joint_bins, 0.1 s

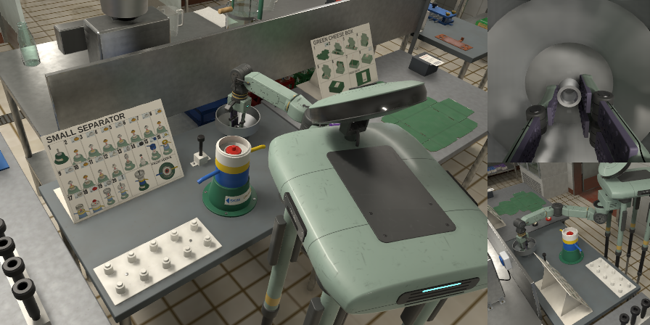R joints 26 95 -87 63 -87 95 -91, 871 61 49, 0 0 -100, 79 62 0, 24. Torso joints 606. Base. Camera -557 498 1130, 72 -24 -65, -26 -96 8

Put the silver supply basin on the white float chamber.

129 134 132 130 132 133 130 30 128 128 128 128
